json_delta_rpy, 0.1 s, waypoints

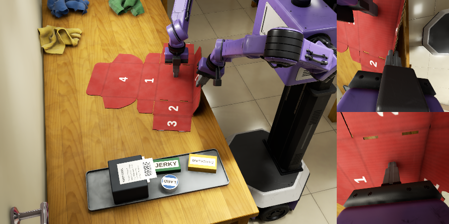R 470 -124 15, 1 0 -100, -98 22 -1, 0. L 405 7 59, 30 -26 -92, -89 27 -37, 3. Base. Camera 772 1020 1028, -16 -67 -73, -97 23 0

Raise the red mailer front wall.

{"right": {"position": {"x": -2.6, "y": 0.1, "z": -11.8}, "rotation": {"roll": -0.1, "pitch": 1.0, "yaw": 0.3}}, "left": {"position": {"x": 2.8, "y": -1.4, "z": 2.8}, "rotation": {"roll": -1.7, "pitch": 2.0, "yaw": -0.1}, "grip": 0.00}, "base": {"forward": 0.4, "left": 0.0, "turn_left": -0.1}}
